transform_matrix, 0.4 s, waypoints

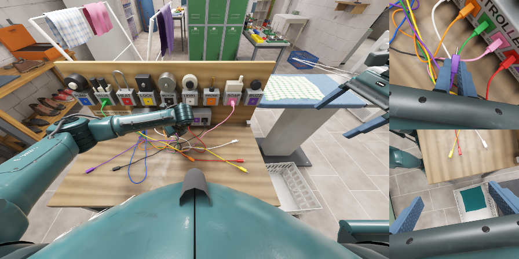R 380 -403 315, -3 43 -90, 100 1 -2, 110. L 506 99 109, 40 31 -86, 61 -79 0, 12. Base. Head 0 49. Camera 107 0 577, 66 0 -75, 0 -100 0
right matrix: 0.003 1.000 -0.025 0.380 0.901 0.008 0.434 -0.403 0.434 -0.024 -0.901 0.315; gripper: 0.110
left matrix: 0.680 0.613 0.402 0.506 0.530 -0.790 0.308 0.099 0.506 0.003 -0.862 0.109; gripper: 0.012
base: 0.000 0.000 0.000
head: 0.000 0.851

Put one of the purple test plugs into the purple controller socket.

left matrix: 0.805 0.357 0.474 0.529 0.313 -0.934 0.172 0.024 0.504 0.010 -0.864 0.106; gripper: 0.000
